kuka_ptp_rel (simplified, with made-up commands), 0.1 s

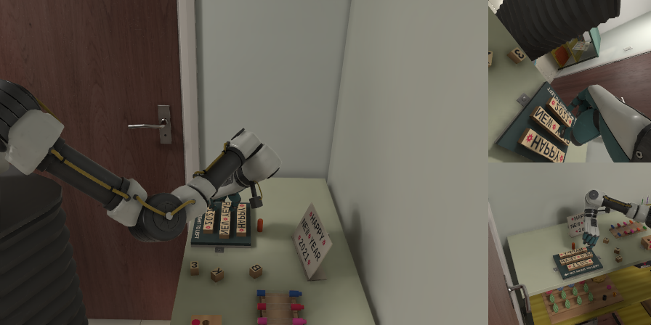R joints 26 36 79 79 -105 -121, 468 -353 923, 38 20 -90, -47 88 0, 19, tips 15 23 124, 15 71 125, 7 43 71, -10 41 60, -22 40 55. Torso joints 426. Base. Camera -385 -855 1583, 79 41 -46, 47 -88 2

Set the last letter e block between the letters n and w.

PTP_REL {A1 -1.58, A2 0.78, A3 3.97, A4 1.90, A5 0.78, A6 3.09}
GRIP(18.9)
SET_middle({middle_x 0.0, middle_y -1.1, middle_z -1.2})
SET_little({little_x 0.1, little_y -0.4, little_z 1.3})
